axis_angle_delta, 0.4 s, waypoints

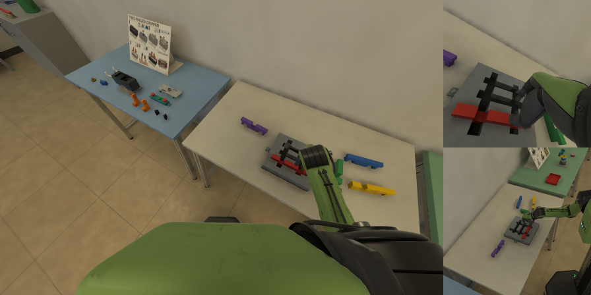R 418 -345 942, 2 -1 -100, 68 -73 2, 20, tips 14 23 124, 15 72 125, 7 43 73, -10 40 65. Base. Camera 118 1 1540, 51 1 -86, 2 -100 0

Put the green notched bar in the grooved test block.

position: -0.2 -6.5 0.4; rotation: 0.04 -0.08 -1.00 25.4; gripper: 1.9; thumb: 0.0 0.0 0.0; index: 0.0 0.0 0.0; middle: 0.0 0.0 0.0; ring: 0.0 0.0 0.0
base: 0.0 0.0 0.0
